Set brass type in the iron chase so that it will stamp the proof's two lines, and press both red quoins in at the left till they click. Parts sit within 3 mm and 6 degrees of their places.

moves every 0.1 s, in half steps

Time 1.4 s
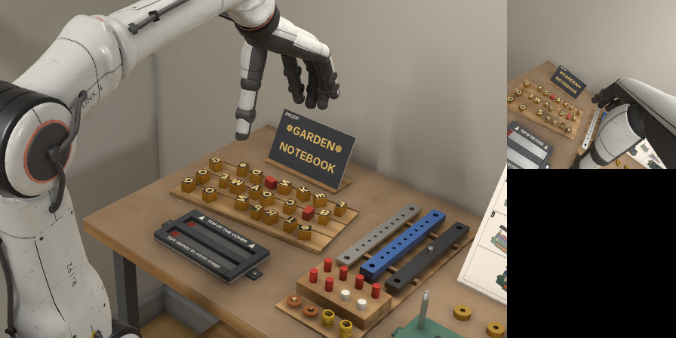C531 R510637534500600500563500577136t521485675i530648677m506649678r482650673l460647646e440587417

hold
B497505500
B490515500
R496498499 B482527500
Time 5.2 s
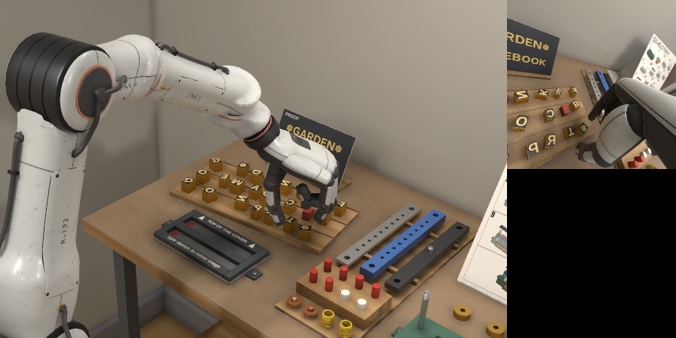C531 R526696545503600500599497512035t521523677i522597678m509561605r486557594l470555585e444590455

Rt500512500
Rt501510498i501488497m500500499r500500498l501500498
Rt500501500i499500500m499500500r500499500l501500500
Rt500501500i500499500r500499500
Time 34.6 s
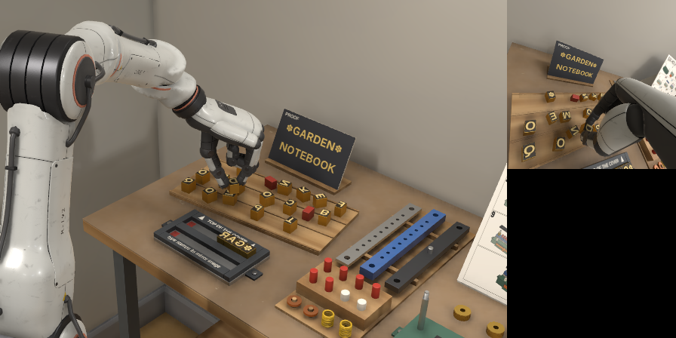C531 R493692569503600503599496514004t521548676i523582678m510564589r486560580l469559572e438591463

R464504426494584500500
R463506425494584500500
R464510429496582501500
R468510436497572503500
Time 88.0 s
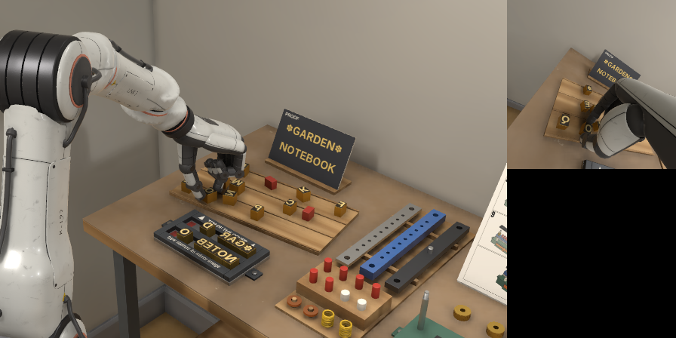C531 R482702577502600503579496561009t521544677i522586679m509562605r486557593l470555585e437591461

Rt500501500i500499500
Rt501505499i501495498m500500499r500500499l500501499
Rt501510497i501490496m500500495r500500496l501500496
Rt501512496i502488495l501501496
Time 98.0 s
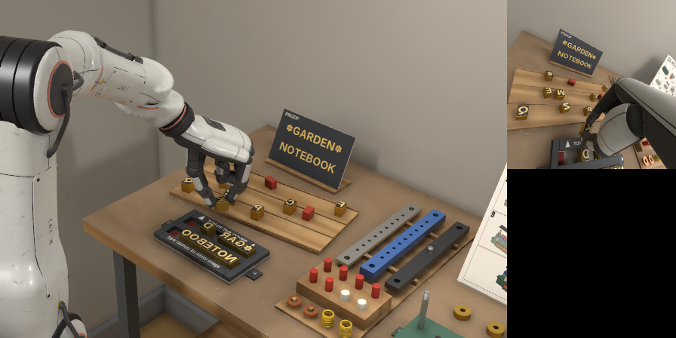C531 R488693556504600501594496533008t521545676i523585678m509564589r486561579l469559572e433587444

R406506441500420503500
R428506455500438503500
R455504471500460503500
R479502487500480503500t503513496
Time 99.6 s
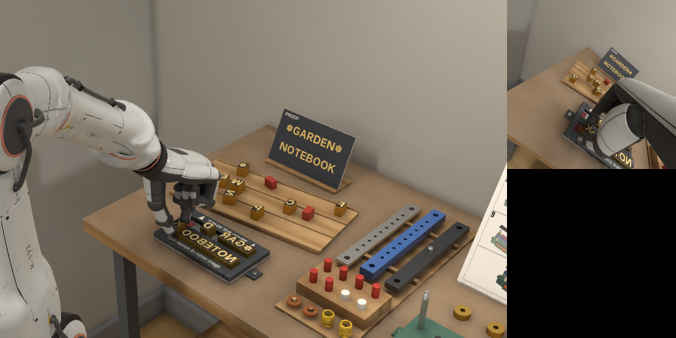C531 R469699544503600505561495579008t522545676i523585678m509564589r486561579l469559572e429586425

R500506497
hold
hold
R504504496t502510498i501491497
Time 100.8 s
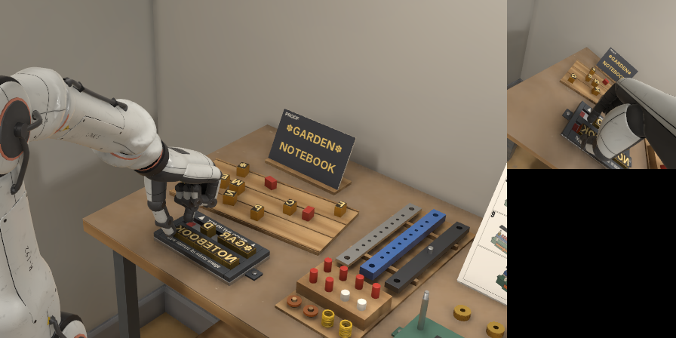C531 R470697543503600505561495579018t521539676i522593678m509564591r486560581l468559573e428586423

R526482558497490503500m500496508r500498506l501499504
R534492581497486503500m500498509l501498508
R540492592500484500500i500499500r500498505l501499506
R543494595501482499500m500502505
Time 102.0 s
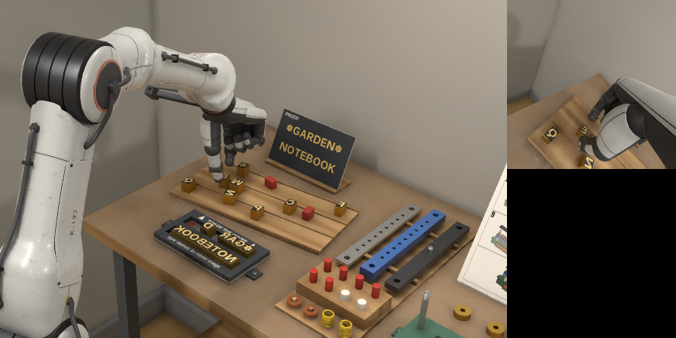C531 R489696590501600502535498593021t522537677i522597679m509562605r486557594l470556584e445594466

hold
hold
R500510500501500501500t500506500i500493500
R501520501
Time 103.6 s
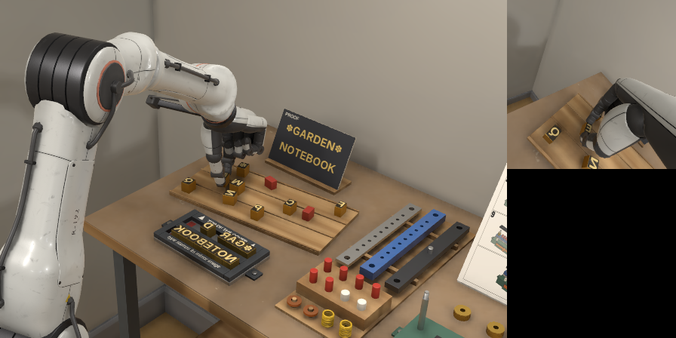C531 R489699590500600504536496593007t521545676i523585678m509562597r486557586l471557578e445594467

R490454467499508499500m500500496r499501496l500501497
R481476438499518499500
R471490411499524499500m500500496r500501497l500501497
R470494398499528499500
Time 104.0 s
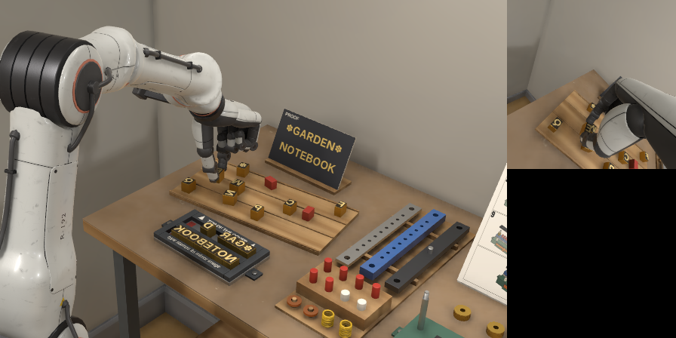C531 R486693581501600504544496590007t521545676i523585679m509562593r486558583l470558575e440589455

R467500389499530499500t502513497m500501497r500502498l500501498
R467506389497530500500
R471510405497526500500m500502498r499502499l500501499
R478512426497520500500
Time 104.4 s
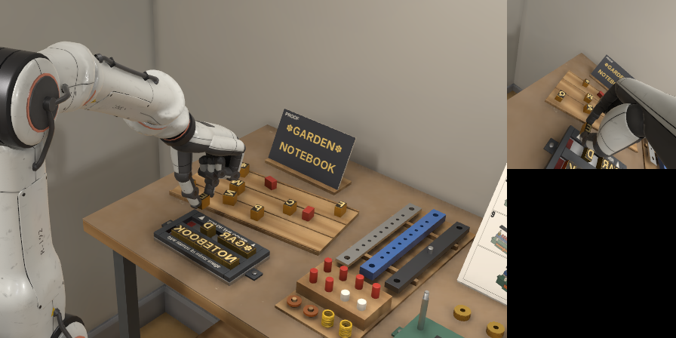C531 R479693556503600504564495577007t522545677i523585679m509563590r486560580l469559572e432586436

R489510457496512501500
R496504484
hold
hold
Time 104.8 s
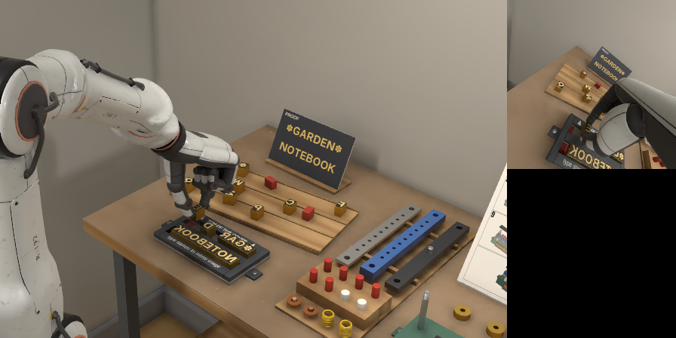C531 R477695551503600503568496573008t522545677i523585679m509564589r485560580l469560572e431586432

hold
R500508497500502500500
R500516497503504500500
R500520497
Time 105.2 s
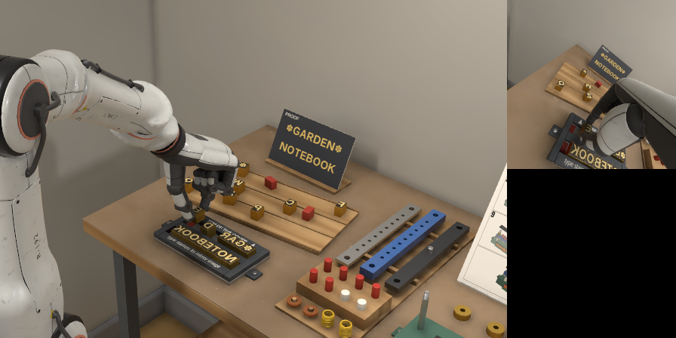C531 R477697551502600503569496572008t522545677i523585679m509564589r485560580l469560572e431586433

R501516499
R501514499
R501510496
R507506490
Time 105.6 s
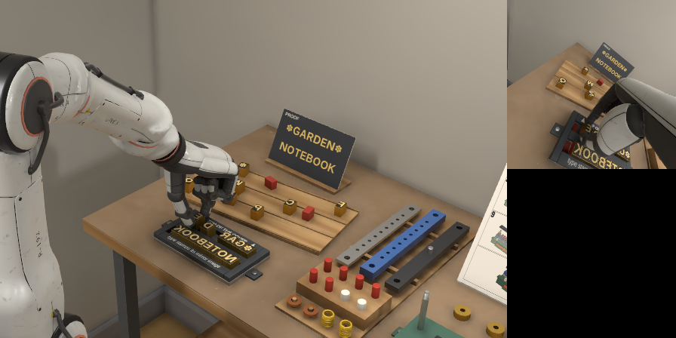C531 R477700551503600503569496572008t522546677i523585679m509564589r485560580l469560572e431586435

R514502486
R517502483
R514498483
R514498483
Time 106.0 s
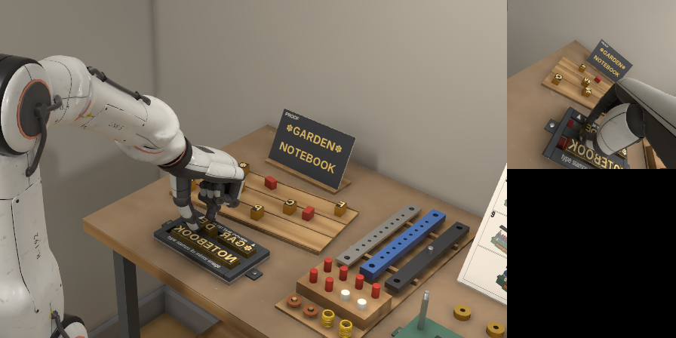C531 R481700548502600504569496572007t522546677i523586679m509564589r485560580l469560572e431586433

R513498485
R510500487
R510500490
hold
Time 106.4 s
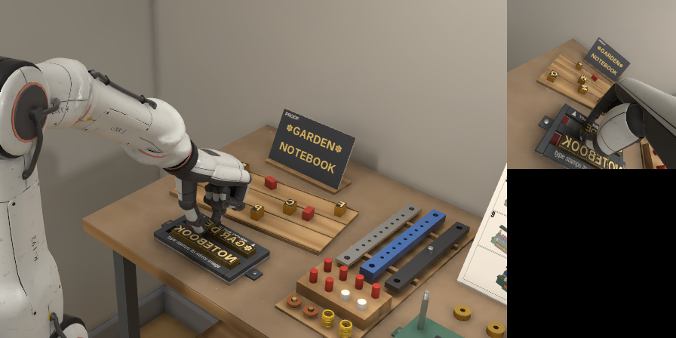C531 R483701546502600504569496572007t523546677i523586679m509564589r485560580l469560572e431586432

R501498496
hold
hold
R501502496t501509498i501490497r500501499
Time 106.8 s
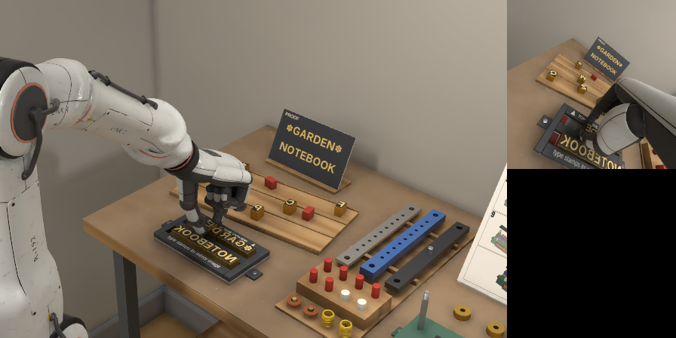C531 R483700545502600503569496572007t523546677i523586679m509564589r485560580l469560572e430586432

R503506494t500503499i500497499
R503506494t500499500i500501500r500499500
Rt500498500i500501500r500499500
R503502497t500497500i500501499
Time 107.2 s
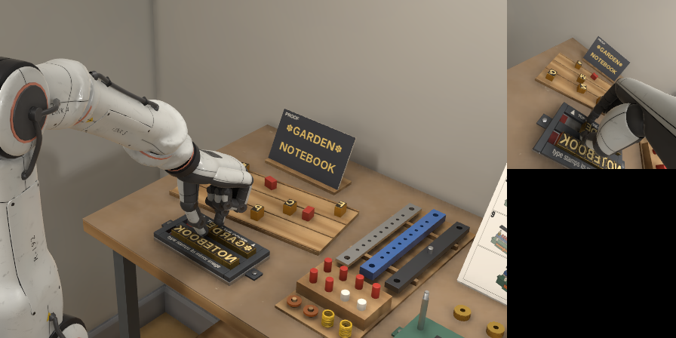C531 R484701545502600504569496572008t523547676i522589679m509564589r486560580l469560572e431586432

R503496497t500495500i500501499
R501480499t499492500i499505499m500499502r500500502l500499502
R501464501500502500500t498487501i499509500m500500503r500499505
R503468511500514500500t498487501i499506500m500498510l501497507
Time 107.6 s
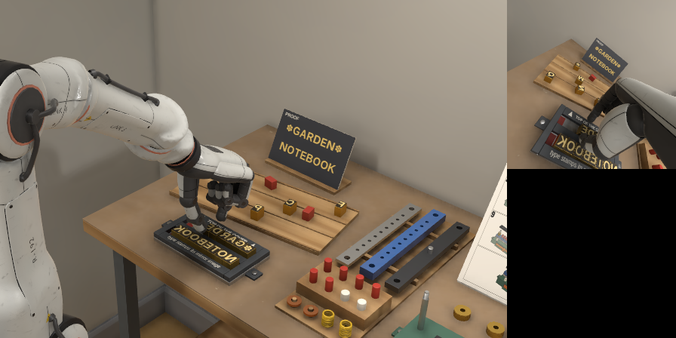C531 R484697545502600503570496572018t522539676i522594678m509563590r486559582l468559574e430586431

R508484526499530501500t499497500m500499506r500498509l501498504
R512492544499548501500t500502500i500499500m499499510l501498507
R515492558499562499500t500504500m499500507r500499507l501499506
R516492565500570497500m499500507r500500503l501499506
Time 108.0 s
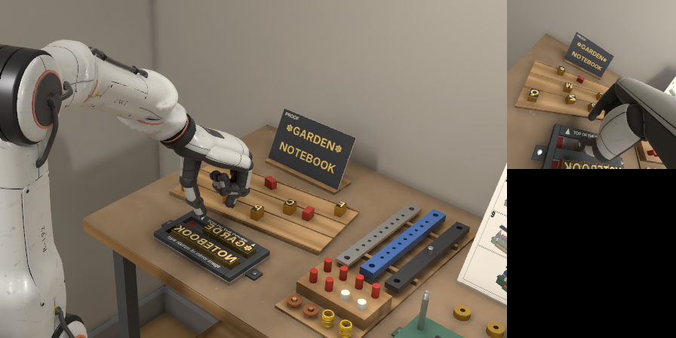C531 R486694554502600502589497545022t522536677i522597678m509562601r486557591l469556581e433586443

R516496571500576497500r500500503l501500503
R516502568499574499500m500500502
R516508565499572499500
R515510555499562499500
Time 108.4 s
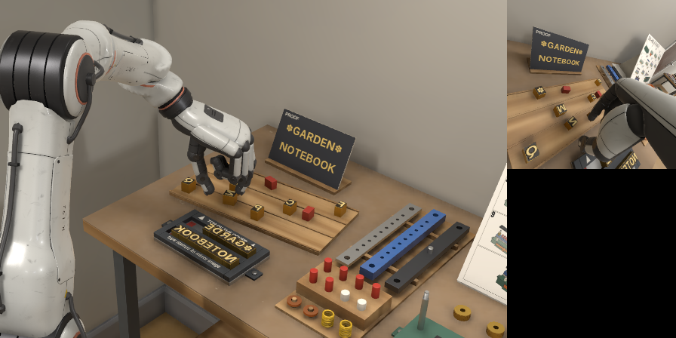C531 R490694568503600500599497490021t522537677i522597678m509561605r486557594l470556584e437595471

R511510545499550499500
R507506527500530500500
R503504509500510500500
hold
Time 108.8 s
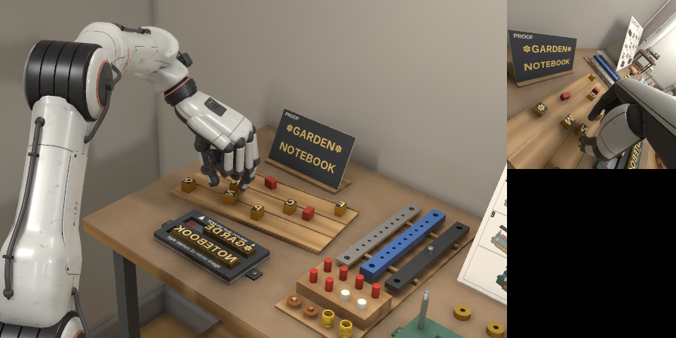C531 R491696575504600499594496467021t522537677i522597678m509561605r486557594l470556584e440603484

hold
hold
R503510497501500501500t500505500i500495500
R504520496503502500500i500494500
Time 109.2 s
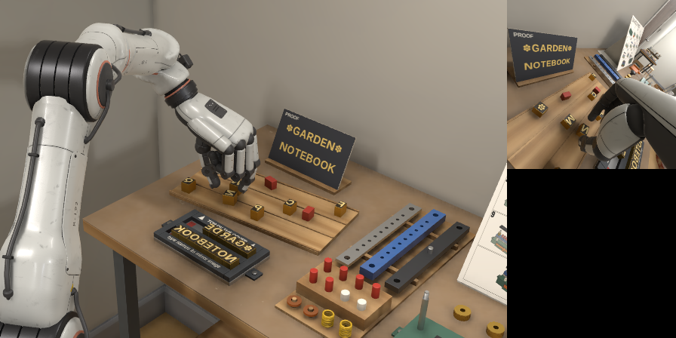C531 R491698575503600499594497467017t522539677i522594678m509561605r486557594l470556584e440603484

R503524494t500505500i500494500
R501520496t500505500i500494500
R500512497i500494500
Rt499504500i500493500
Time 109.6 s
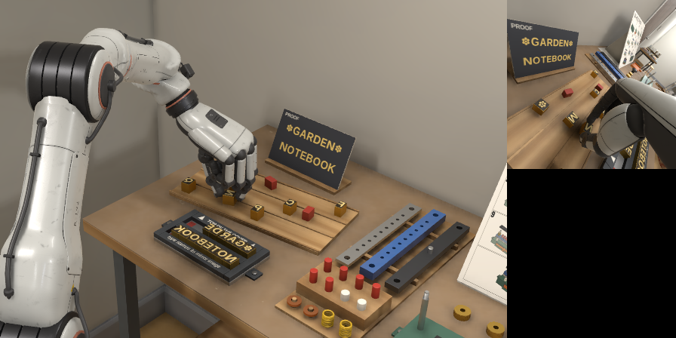C531 R492702575504600500594496466009t522544677i522588679m509561605r486557594l470556584e440604485

Rt500505500i500498500
R500498497t500504499i501495499r500500499
Rt501508497i501491497m500500497r500500497l500500497
Rt501512496i502486495m500500495r500500496l501500496
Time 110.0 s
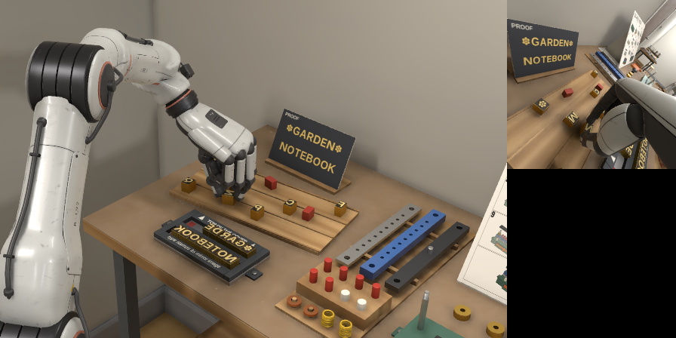C531 R492702575504600500594496466007t521545677i522586679m509562604r486557592l470556583e440604485

R501496499r500500496
R500488497t501514496i502487496m500500495r500500496l501501496
R500466497m500500496r500500496
R500446494500496500500m500500496r500501496l501501497
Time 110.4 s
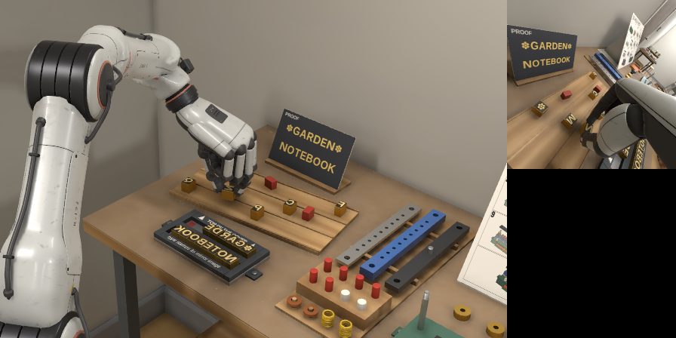C531 R492698575504600500594496466007t521545676i522585678m509562598r486557587l470557578e440603484

R493454482499478501500t501513497m500500496r500501496l500501497
R485478464499456501500
R477490450500440500500m500500496r499501496l500501497
R474492442500430500500m500500496r499501496l500501497
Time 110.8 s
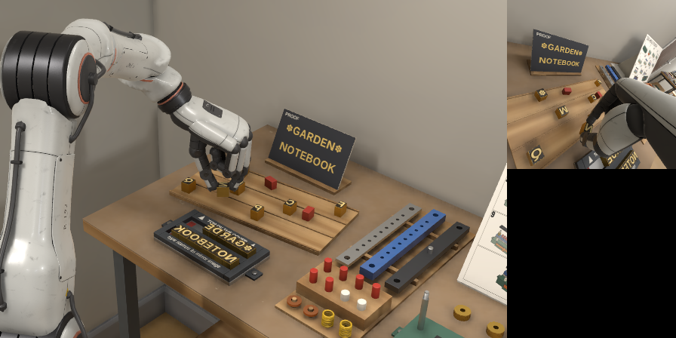C531 R489693569503600500600497495007t521545677i522585678m509562594r486558583l470558575e437594469

R472494440500426500500
R471500439501426501500t502514496m500501497r500502498l500501498
R471504439501426501500
R475506443501430501500
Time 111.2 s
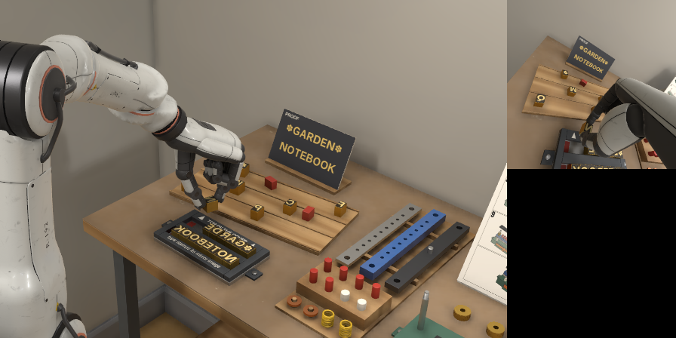C531 R482694555503600501584497554007t522546677i522585678m509564590r486560580l469559572e433586443

R481506455501444501500t501513496m500501499r499502499
R486506466501460501500
R493502482501478501500
R499500493
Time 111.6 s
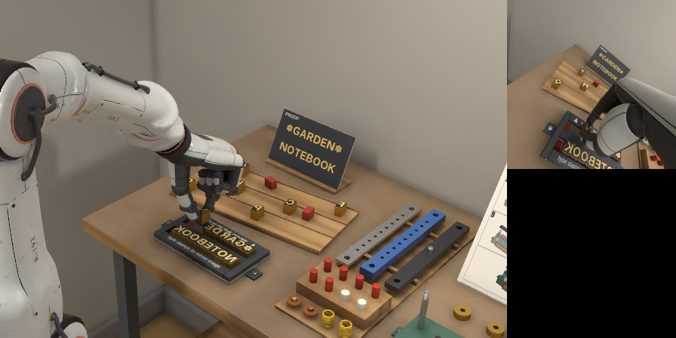C531 R480695549503600503567496574008t522545676i522585678m509564589r485561579l469559572e430586431

hold
hold
hold
R500506497500502500500
R499514499501504501500
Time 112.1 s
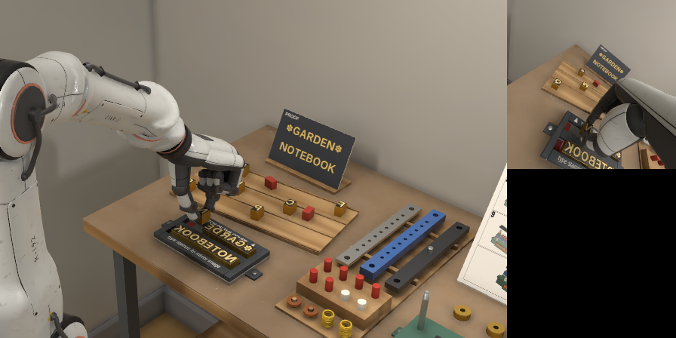C531 R480695549502600503568496573008t522546676i522585678m509564589r485561579l469559572e430586431

R499518499
R500516497
R500516497
R501512499
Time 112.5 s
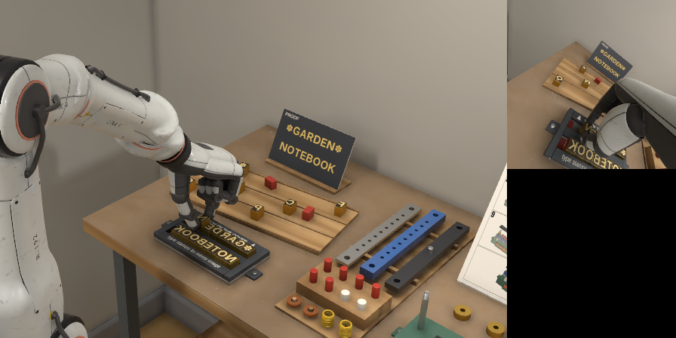C531 R479699549502600503569496573008t522545676i522585678m509564589r485561579l469559572e431586433

R500506500
hold
hold
R500498497
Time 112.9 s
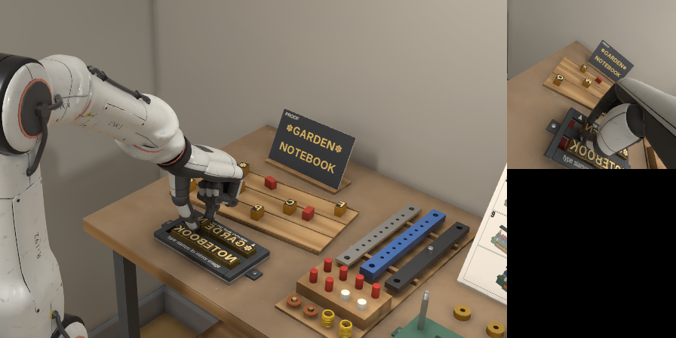C531 R479700549502600503569496573007t522546676i522586678m509564589r485561579l469559572e431586434

Rt501509498i501490497
R503502494t500503499i500497499
R506506492t500499500i500501500
Rt500498500i500501500
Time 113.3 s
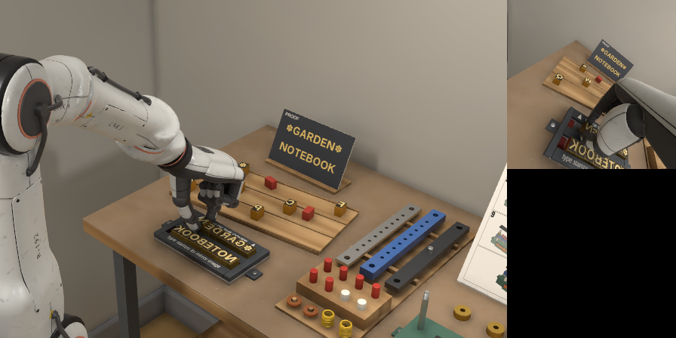C531 R480701549502600503569496573008t522547676i522588679m509564589r485561579l469559572e431586434

R503502494t500497500i500501499
R501500496t499495500i500501499
R501494496t499491501i500505500m500499502r500499502l500499502
R501478499t498487501i499508500m500501505r500500505
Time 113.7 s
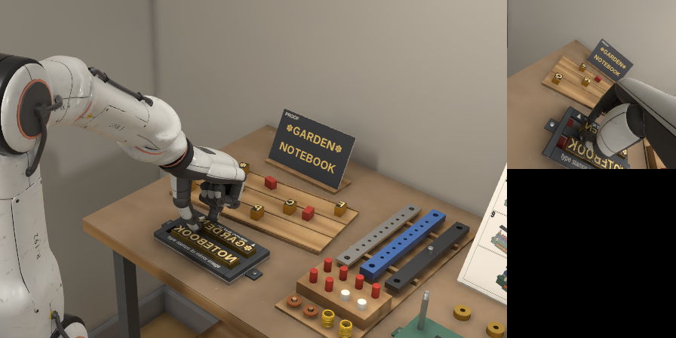C531 R480701548502600503569496572010t523545675i522591678m509564590r485561580l469559572e431586434

R503464503t498485502m500499507r500498505l501497507
R511468531500494500500t498487501i499503499m500498511r500497509l501499504
R522482565500488500500t500497501i500499500l501498507
R533492594497484500500t500504500m499501505r500501505l501499506
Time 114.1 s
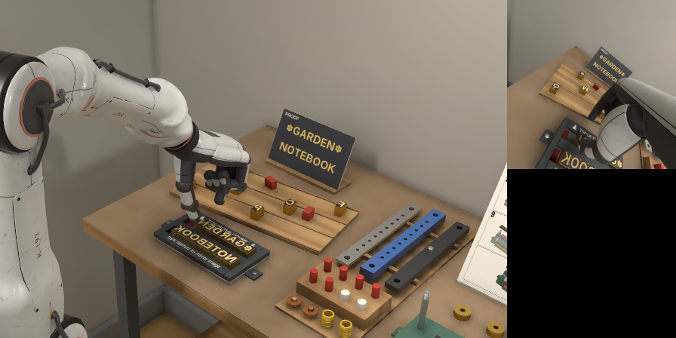C531 R483695555502600503566497575027t520531677i521597678m509562601r486557589l469557579e433586438

R537492607500482500500t501506500m499500503r500500503
R540494612501482499500m499500503r500500503
R541496611501482499500r500499502l501500502
R540500612504482499500m500500502r500499502
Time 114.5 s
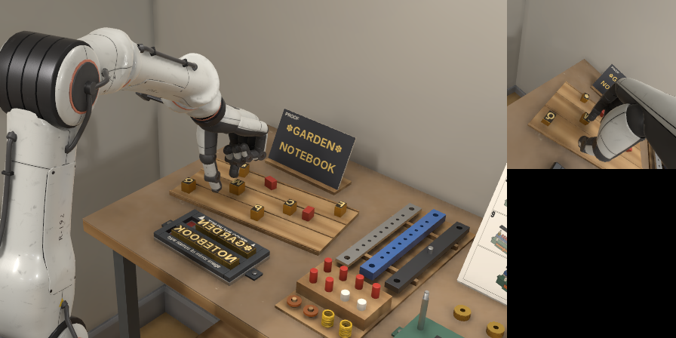C531 R490694576501600501556498583021t521536677i521597678m509562604r486558593l469556584e441590459

R540504609504482499500
R534506590504484499500
R526506570504488499500
R515502538
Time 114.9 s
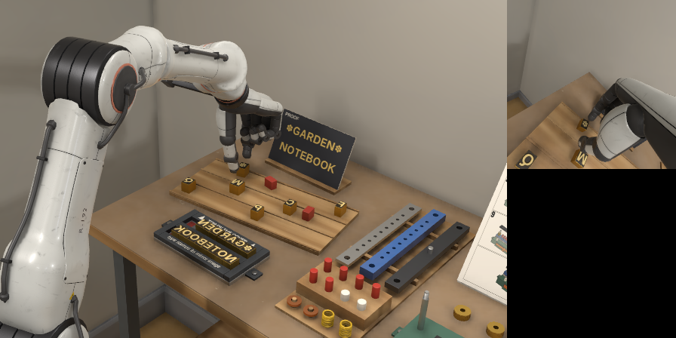C531 R497696599501600501544499590021t521537677i521596678m509561605r486557594l470556585e449599476

R506498511504498499500
hold
hold
hold
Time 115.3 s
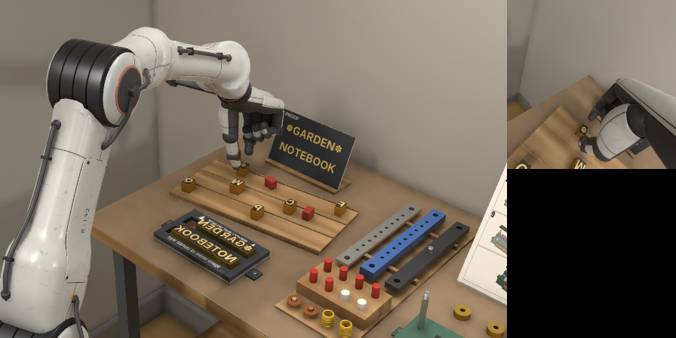C531 R498696601502600502543497590021t521537677i521596678m509562605r486557594l470556585e450600477

R501510501501500501500t500503500i500496500
R503522503503500503500t500506500i500494500
R503526503i500494500
R501518499t500505500i501493500
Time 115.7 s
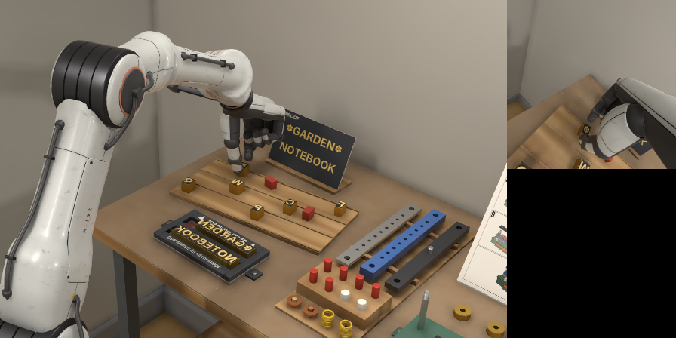C531 R498700602500600503543497590014t521542677i522592679m509562605r486557594l470556585e451601478

R500512497t500505500i501493500
Rt500505500i501493500
Rt500500499i500496500
Rt500505498i500494498m500500499r500500499l500500499
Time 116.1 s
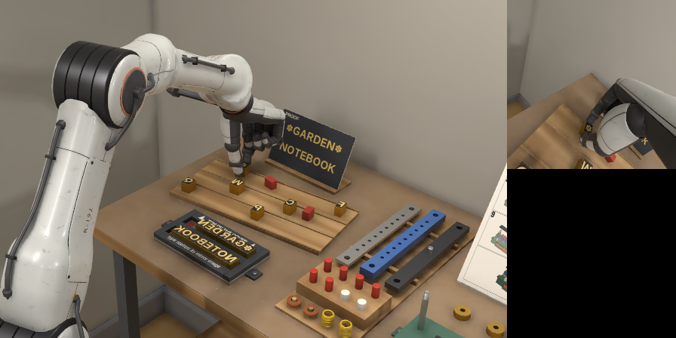C531 R499702602501600504543497590008t521544677i523586679m509562605r486557594l470556585e451601479

Rt501510497i501490496m500500496r500500496l500500496
Rt501515496i501488495m500500495l501500496
R500496497i502489496m500500495r500500496l501501496
R500488497m500500495r500500496l501501496
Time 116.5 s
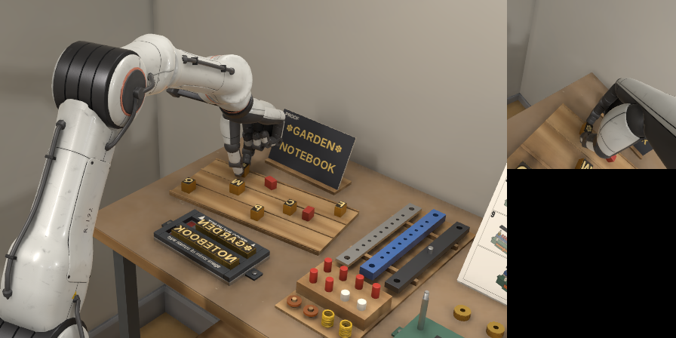C531 R498702602500600503543497590007t521545676i522585678m509562601r486557590l470556581e451601479

R500466497m500500496r500500496
R499446493m500500496r500501496l501501497
R485454467499504499500m500500496r500501496l500501497
R471474436499510499500
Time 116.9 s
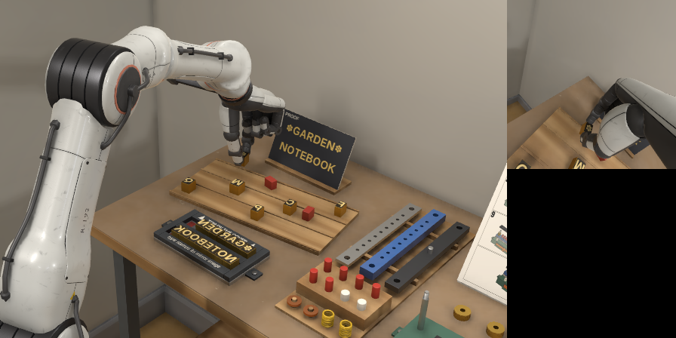C531 R497694600501600503544497590007t521545676i523585678m509562595r486557585l470557577e449598474

R457488410499516499500t502513497m500500496r500501496l500501497
R453492398500518500500m500500496l500501497
R452496391500518500500
R452502391497518500500m500501497r499502498l500501498
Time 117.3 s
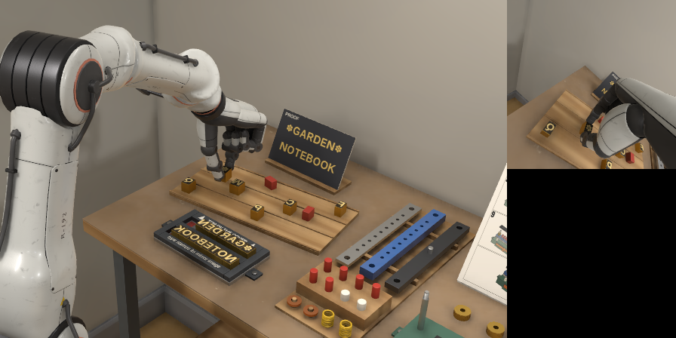C531 R488692579502600505555495583007t521545676i523585678m509563591r486558581l469559573e439589456

R450504392496518501500
R452508393496518501500
R459510409497514500500t501512497r500502499
R468510427496512501500
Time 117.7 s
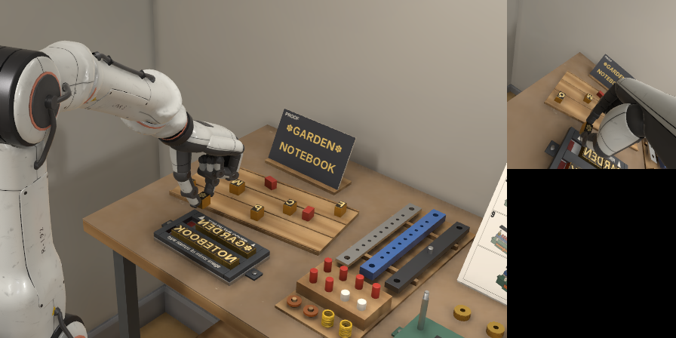C531 R478694557503600504565495576008t521545676i523585678m509564589r486560580l469559572e432586437

R484506460
R495502486
hold
hold
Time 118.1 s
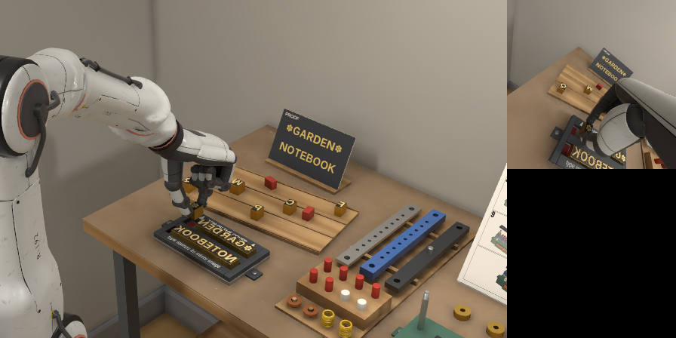C531 R476695552502600503567496574008t521545676i523585678m509564589r486561579l469559572e431586433

hold
hold
R499508499499504501500
R499516499500506503500
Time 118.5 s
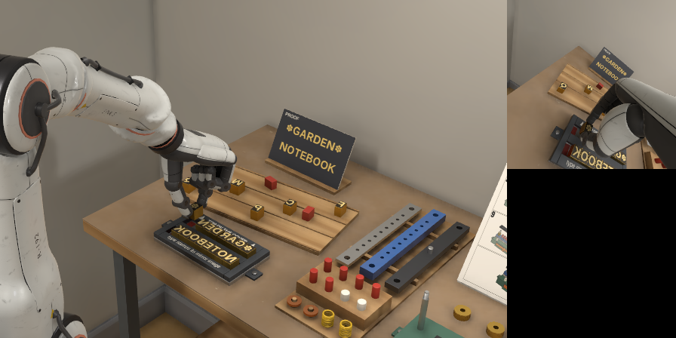C531 R476695552502600502568497573008t521545676i523585678m509564589r486561579l469559572e431586434

R500518500
R501516499
R500514497
R500512497
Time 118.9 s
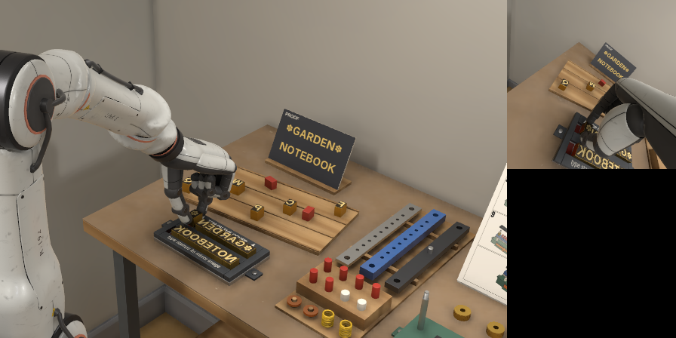C531 R476699552501600502569498572008t521545676i523585678m509564589r486561579l469559572e432586436

hold
hold
hold
R503504494t501506498i501493498
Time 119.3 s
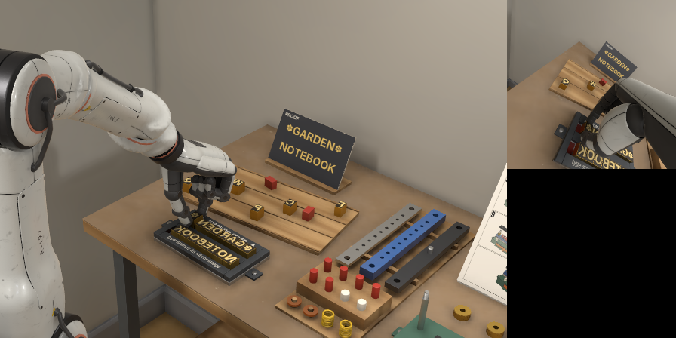C531 R476700552501600502569498572007t521546676i523586678m509564589r486561579l469559572e432586437

R507508493t500499500i500499500
Ri500501500
Rt500498500i500501500
R501498496t500497500i500502499
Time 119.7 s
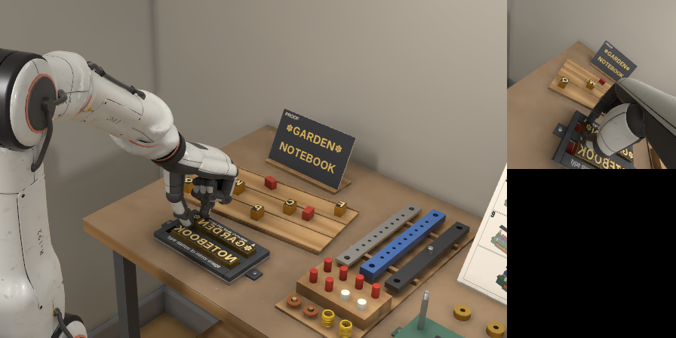C531 R477701552501600502569498572008t522546676i523588678m509564589r486561579l469559572e432586437

R501494496t499496500i499502499
R501478499t499489501i499508500m500499506r500498505l501498505
R506464500t499488501i499508500
R535468505501496499500t499490501i499505500m500499511r500497510l501497508
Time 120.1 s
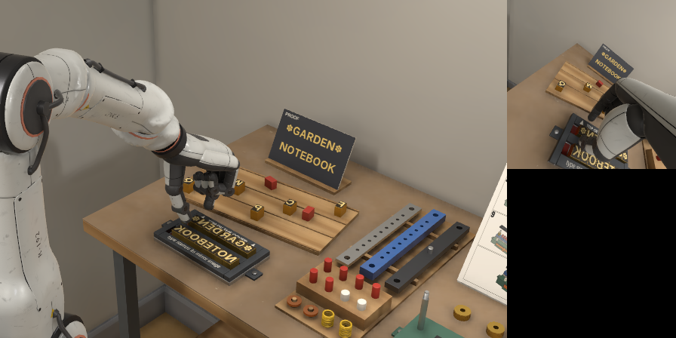C531 R478696552501600502569497572022t521536677i522596678m509562594r486559584l469557576e431586435

R568484509501494499500t500499500r500499506l500499505
R596490515501492499500t500502500i500499500m500501506r500500505l500500504
R607492518501490499500m500500503r500500503l500500502
R613494518501490499500m499500503r500500503l501500502
